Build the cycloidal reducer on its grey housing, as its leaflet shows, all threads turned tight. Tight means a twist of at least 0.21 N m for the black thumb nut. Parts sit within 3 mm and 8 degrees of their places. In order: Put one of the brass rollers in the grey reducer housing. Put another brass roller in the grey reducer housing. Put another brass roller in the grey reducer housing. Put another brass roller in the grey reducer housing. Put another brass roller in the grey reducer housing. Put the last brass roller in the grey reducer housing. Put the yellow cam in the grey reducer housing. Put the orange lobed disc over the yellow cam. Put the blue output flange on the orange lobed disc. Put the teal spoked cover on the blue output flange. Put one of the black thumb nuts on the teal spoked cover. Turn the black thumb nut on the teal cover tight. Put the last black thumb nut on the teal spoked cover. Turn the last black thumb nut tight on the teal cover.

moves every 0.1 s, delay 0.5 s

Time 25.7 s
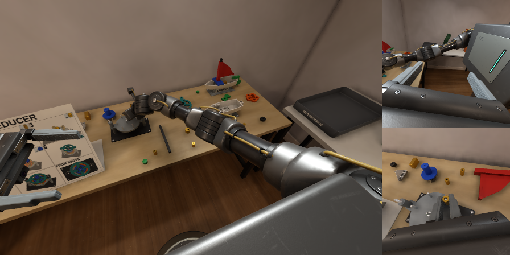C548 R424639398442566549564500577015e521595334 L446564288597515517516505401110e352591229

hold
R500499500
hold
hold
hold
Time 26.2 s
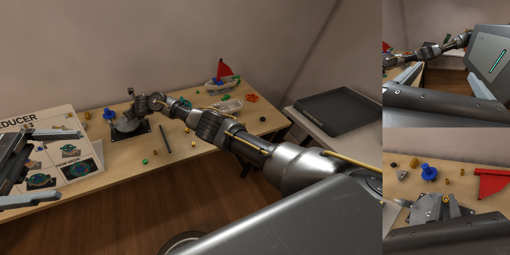C548 R424639398442565549564500576015e521595334 L446564288597515517516505401110e352591229

hold
R500491500500500500511e500500500
R501481500
R505469499500501500500
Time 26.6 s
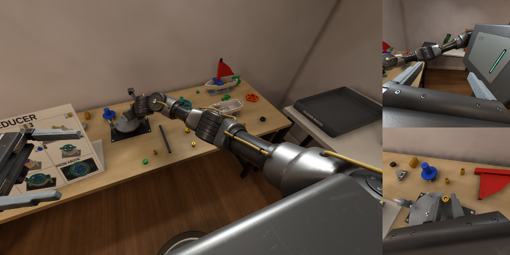C548 R424639398442566549564500577023e521595334 L446564288597515517516505401110e352591229

R512461499500503500500
R525458499500506500500
R538460498499507500500
R551469497499508500500e533515506
R557478496500508500500e533519502
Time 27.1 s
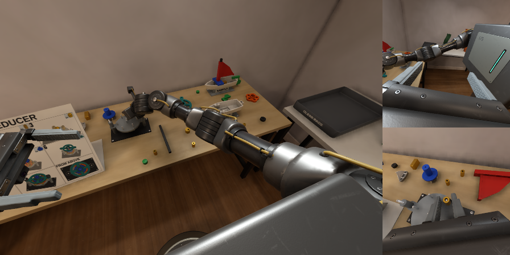C548 R424636398442566549564500577032e521595334 L446564288597515517516505401110e352591229

R561487496500508500500e533522498
R562491496500507500500e531520496
R563496496499507499500
R563498496499508499500
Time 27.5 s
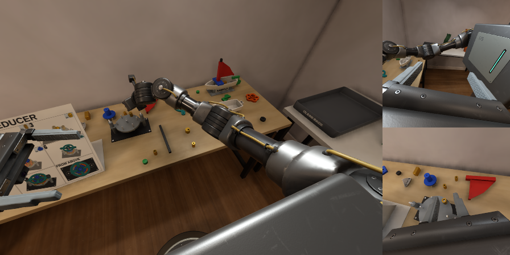C548 R432621397445566552569500572034e529595338 L446564288597515517516505401110e352591229

R562499496500508500500e538500506
R562500495500508500500e560478519
R563500495499508499500e575461526
R565502495498508499500e573457519
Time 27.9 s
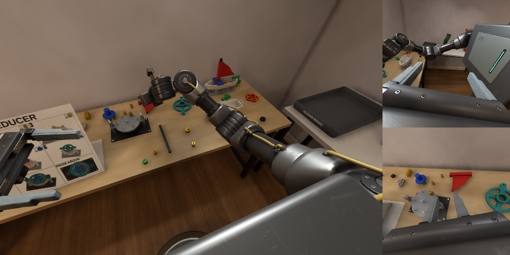C548 R454614395450565557576500565034e541602337 L446564288597515517516505401110e352591229

R564503495498508499500e568462510
R563502494499508499500e565464503
R563502494499507500500e565465495
R564504494499507500500e565465489
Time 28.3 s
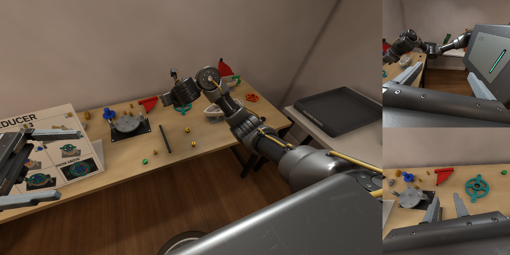C548 R478612393456564563582500557034e557603339 L446564288597515517516505401110e352591229

R563508494499507500500e564465484
R562510494499508500500e559472479
R561513494499508500500e555484472
R561516494499508500500e552497465
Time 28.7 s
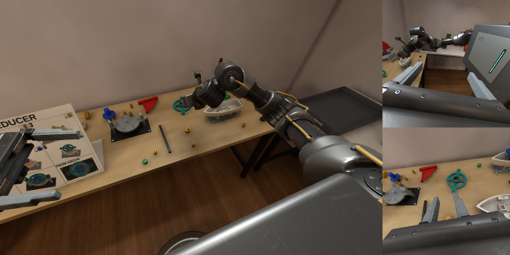C548 R501613391463565567588500548034e583588343 L446564288597515517516505401110e352591229

R559520495499507500500e549502460
R558523495500507500500
R556526495500507500500
R554528495500507500500
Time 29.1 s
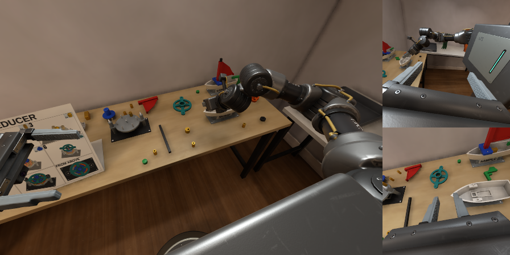C548 R525615388470565570592500539034e607576337 L446564288597515517516505401110e352591229

R551530496500507500500
R546530496500507500500
R538527496501506500500
R528521497501504500500
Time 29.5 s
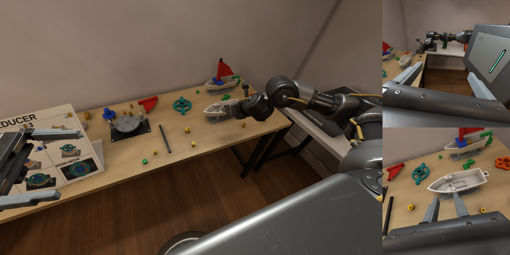C548 R548622386477566572595501530034e626575323 L446564288597515517516505401110e352591229

R515516498
R505512500
R500509500
R500505500
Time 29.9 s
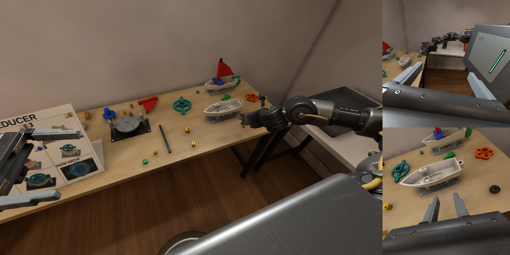C548 R568633384484566573598500521034e639572309 L446564288597515517516505401110e352591229

hold
hold
hold
hold
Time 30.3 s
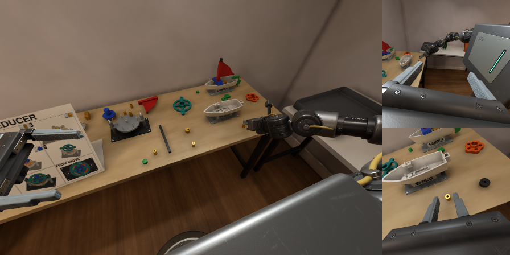C548 R575640383487566574598500517034e641571304 L446564288597515517516505401110e352591229

R499505503
R499510506
R498516509
R498518510
